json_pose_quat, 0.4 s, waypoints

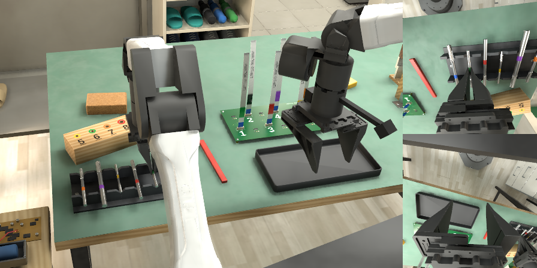R 272 -72 134, -4 1 -100, -2 100 1, 75. L 477 209 47, -4 -1 -100, 18 98 -2, 4. Camera -244 478 721, 71 -37 -60, -43 -90 5
{"right": {"position": [0.272, -0.072, 0.134], "rotation": [0.019, 0.008, -1.000, -0.004], "gripper": 0.075}, "left": {"position": [0.477, 0.209, 0.047], "rotation": [0.019, -0.089, -0.996, 0.009], "gripper": 0.004}}

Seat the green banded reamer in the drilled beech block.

{"right": {"position": [0.271, -0.072, 0.135], "rotation": [0.022, 0.006, -1.000, 0.002]}, "left": {"position": [0.511, 0.241, 0.076], "rotation": [-0.103, -0.111, -0.980, 0.132], "gripper": 0.000}}
